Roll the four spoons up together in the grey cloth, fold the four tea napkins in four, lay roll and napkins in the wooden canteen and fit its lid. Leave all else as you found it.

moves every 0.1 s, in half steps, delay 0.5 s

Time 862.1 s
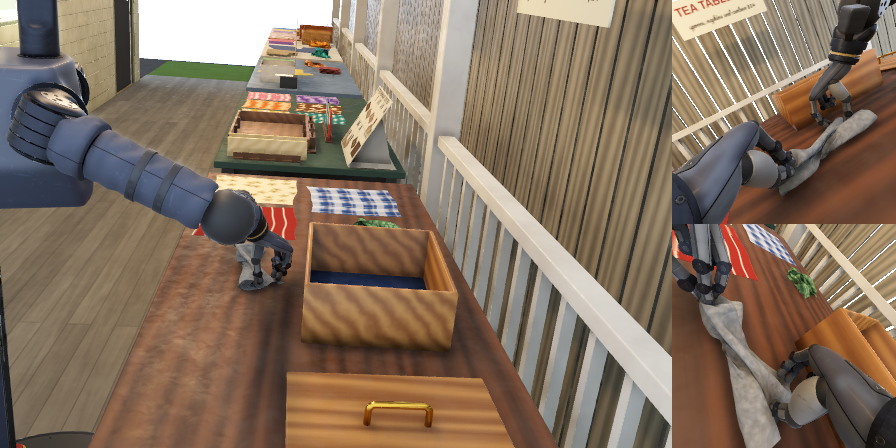C519 R475667622499600500571500571032t515523624i524571625m506570625r490541566l478539559e464598527 L452660660545584468414550510000t514461625i523452625m506450626r490457556l478458551e334623699

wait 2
Rt500505500i500497500m500496500
R500502500
R500504500i500497500m500496500
Rt500504500i500496500m500496500
Rt500504500m500496500
Rt500504500i500497500m500496500
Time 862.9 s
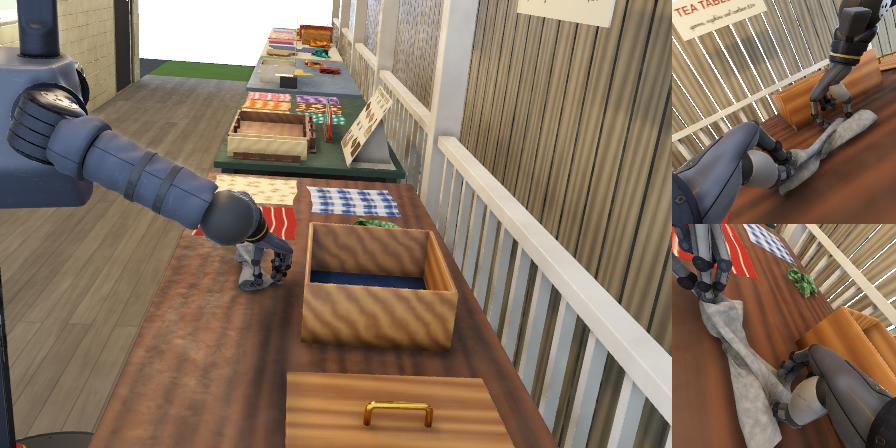C519 R475667622500600500571500571032t515523624i524571625m506570625r490541566l478539559e463598527 L452660660545584468414550510000t514461625i523452625m506450626r490457556l478458551e334623699

Rt500505500i500497500m500496500
Rt500505500i500497501m500496501
Rt500505500i500497501m500496501
Rt500506500i500496500m500495500
Rt500505500i500494500m500494500
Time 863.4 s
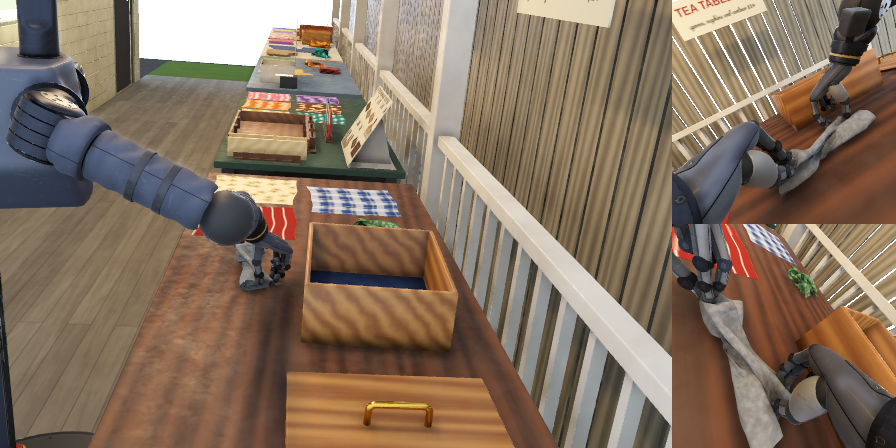C519 R475667622499600500571500571021t515528624i524565625m506564625r490541566l478539559e463598527 L452660660545583468414550510000t514461625i523452625m506450626r490457556l478458551e334623699

R499506498t500505500i500494500m500494500
Rt500506500i500495500m500495500
Rt500507500i500494500m500494500
Rt500507500i500494500m500494500
Rt501509499i500494500
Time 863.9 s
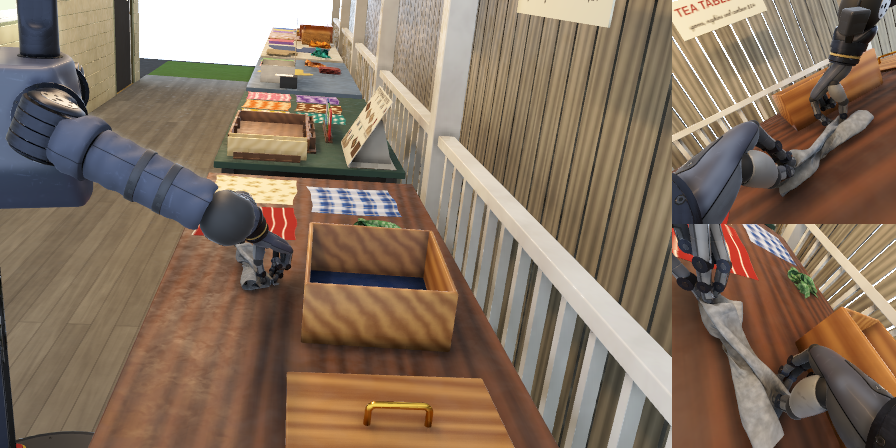C519 R475667623500600500571500571010t515534625i524560625m506557625r490541566l478539559e463598527 L452660660545583468414550510000t514461625i523452625m506450626r490457556l478458551e334623699

R502506499t501508499m500498499
Rt501513496i499495498m500494497r500500499l501500499
Rt502521493i497491497m499490495r500500497l501500497
Rt502526491i497489496m498487494
Rr500500497
